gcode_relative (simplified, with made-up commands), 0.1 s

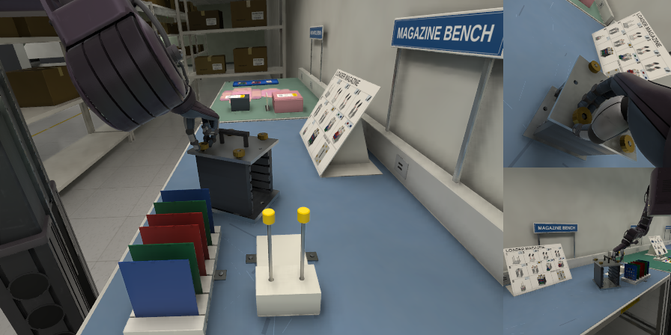R 278 -61 183, 0 0 -100, 92 39 0, 20, tips 12 23 104, 20 55 106, 5 56 105, -8 34 52, -17 33 47. Base. Camera 77 -677 415, 43 80 -43, 87 -49 -6

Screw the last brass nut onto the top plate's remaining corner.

G91 G1 X0.0 Y0.0 Z0.0 A0.1 B0.1 C-4.5 S5.2
